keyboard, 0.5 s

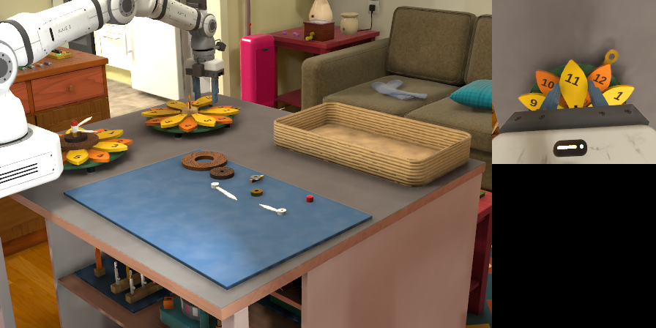R -136 565 2029, 1 100 0, 87 -1 -49, 52. Base. Camera 625, -1 36 93, 100 2 0

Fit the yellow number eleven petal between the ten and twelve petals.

> f12 x10
